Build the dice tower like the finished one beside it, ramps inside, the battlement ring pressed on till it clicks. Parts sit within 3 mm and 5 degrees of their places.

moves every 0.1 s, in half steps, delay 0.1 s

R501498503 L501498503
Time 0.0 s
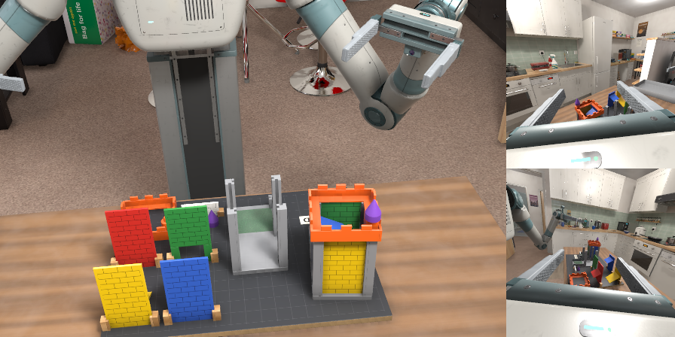C535 R384616473597507477477502403128e315655561 L546602462444507418418488555128e571670557

R507502494499498502500 L496502498501500498500
R516506483499498506500 L493510492505500494500
R532514464501496512500 L482522481512502488500
R547522444501494518500 L474534471517504481500
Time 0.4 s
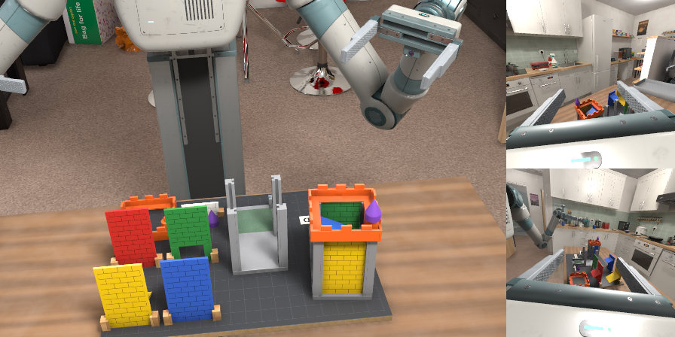C535 R385617471597509478478502403128e315654560 L546602461444509418417489555128e571670557

R562530427502490525500 L467544461522504475500
R573536412500488529467 L463552455527504470467
R578538406501488531500 L460556451530504467500
R581540403501488531460 L458556452531504466460
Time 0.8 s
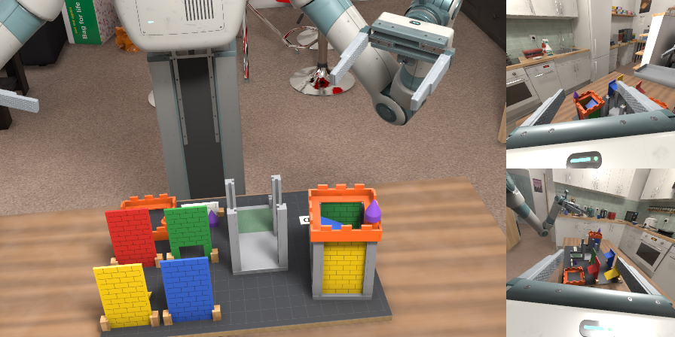C535 R395622460596521484484500401113e314650545 L540610454444527422418493556114e577665552

R581540403501490531464 L459554455530504467464
R581540403501490531460 L463550459527504470460
R580540400500490533468e570472358 L471540467522504475468
R582540401502488534500 L478530477517504481500
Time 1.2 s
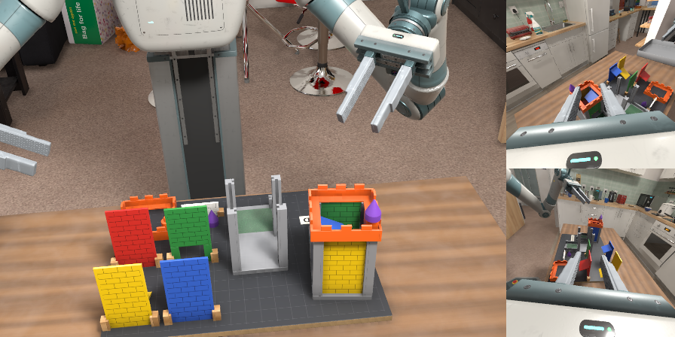C535 R409629444592537491491499400034e320644523 L534619446449549429418498557034e584655542

R582540401502488534500 L487518485512502488500
R581538403502488534500
R579538402500488533500 L498502499502500496500
R579538402500488533500
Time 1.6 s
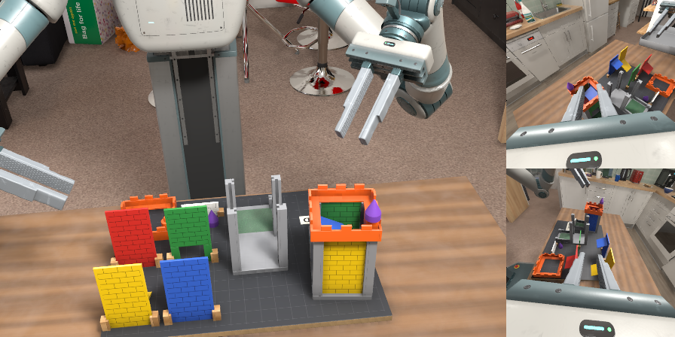C535 R422636427584554498499499400030e334639501 L532622443452557433419500558030e585651535

R575536407499490530500
R570534413500490529500
R556526429500492524500
R543520445500494520500 L498496504
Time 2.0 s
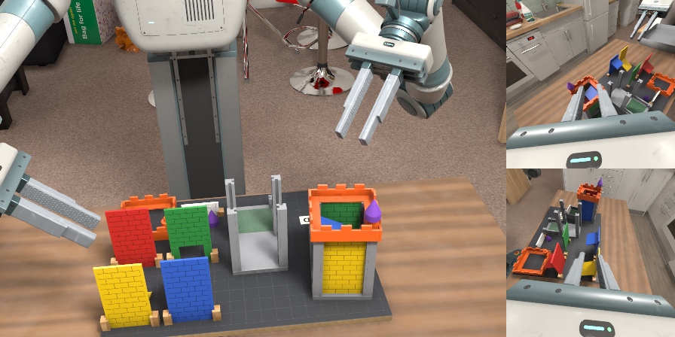C535 R434642412574567504506500400030e350630484 L532622443453558433419500558030e585651535

R526512466499496513500
R514506484
hold
hold
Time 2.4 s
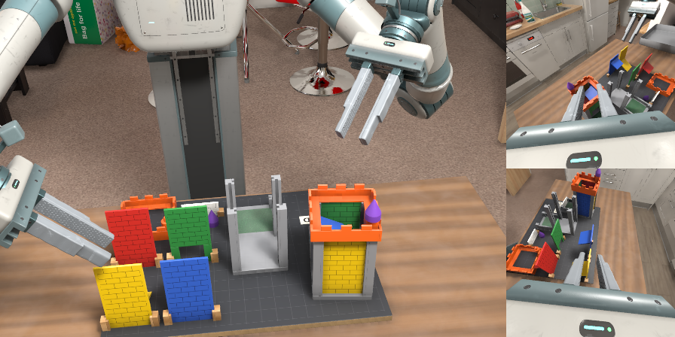C535 R439644406569572506508500400030e360623477 L532622443452558433419500558030e585651535

hold
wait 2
L497498503
R498496504 L497496503
hold
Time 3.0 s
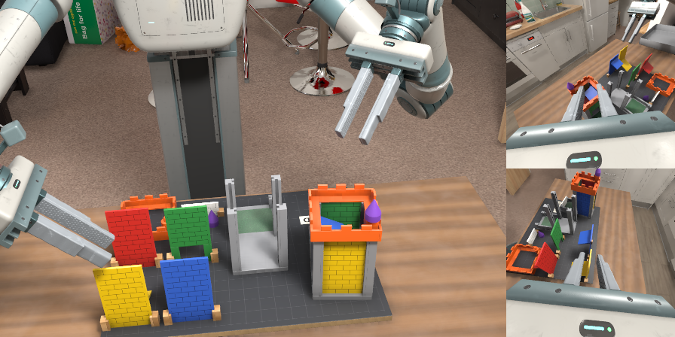C535 R439644406569572506508500400030e360623477 L532622443452557433419500558030e585651535

hold
hold
R504512502
R510526502
R516542503
